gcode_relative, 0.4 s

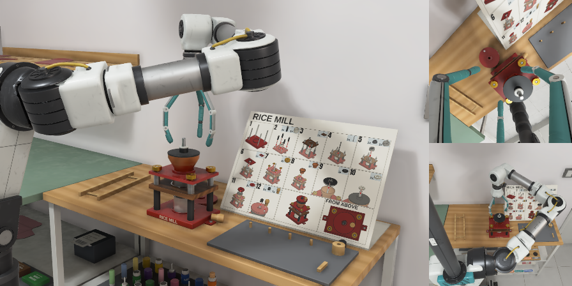R 483 -223 204, 0 0 -100, -96 -27 0, 109, tips 0 -61 200, 53 31 200, -53 31 200. Base. Camera -531 -906 471, 83 50 -22, 52 -85 2

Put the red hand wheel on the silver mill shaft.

G91 G1 X31.1 Y6.1 Z-29.2 A-0.2 B-0.2 C-5.1 S109.8
